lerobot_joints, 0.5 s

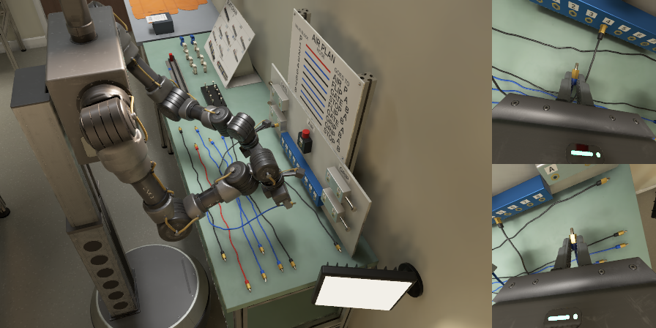R joints 10 4 -2 111 6 -98 2, 531 -282 150, 40 -4 -92, -10 -100 0, 12. L joints 30 -6 -54 83 -2 -94 62, 529 -45 117, 40 5 -92, 12 -99 -1, 11. Torso joints 940. Base. Camera 146 -1047 1177, 22 67 -71, 95 -31 0
{"right_j1.pos": 10.2, "right_j2.pos": 3.6, "right_j3.pos": -2.2, "right_j4.pos": 110.8, "right_j5.pos": 6.3, "right_j6.pos": -97.6, "right_j7.pos": 2.0, "right_grip.pos": 11, "left_j1.pos": 29.8, "left_j2.pos": -5.9, "left_j3.pos": -53.9, "left_j4.pos": 82.5, "left_j5.pos": -2.1, "left_j6.pos": -93.5, "left_j7.pos": 62.2, "left_grip.pos": 10, "t1.pos": 939.6, "forward.pos": 0.0, "left.pos": 0.0, "turn_left.pos": 0.0}

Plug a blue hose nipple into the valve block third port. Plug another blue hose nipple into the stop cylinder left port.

{"right_j1.pos": 18.0, "right_j2.pos": -0.7, "right_j3.pos": 3.3, "right_j4.pos": 95.0, "right_j5.pos": 3.9, "right_j6.pos": -89.0, "right_j7.pos": -7.6, "right_grip.pos": 0, "left_j1.pos": 34.2, "left_j2.pos": -9.3, "left_j3.pos": -47.8, "left_j4.pos": 62.4, "left_j5.pos": -5.7, "left_j6.pos": -76.0, "left_j7.pos": 54.6, "left_grip.pos": 0, "t1.pos": 939.6, "forward.pos": 0.1, "left.pos": 0.0, "turn_left.pos": 0.0}
